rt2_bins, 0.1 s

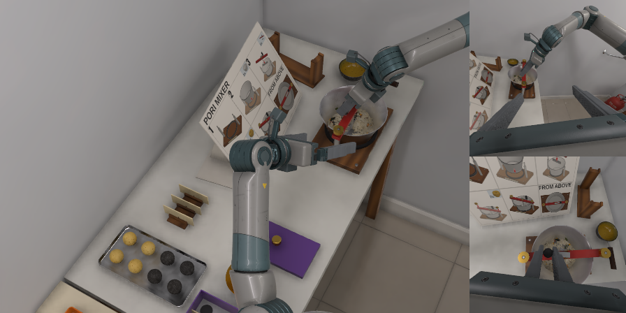R 720 -267 161, 42 1 -91, 3 -100 0, 22. L 610 -13 333, -14 -84 -52, -92 -8 39, 128. Base. Camera 129 751 1448, 44 -42 -79, -74 -67 -5

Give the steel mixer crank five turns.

0 128 128 128 128 128 128 219 128 128 128 128 128 128 0 128 128 128
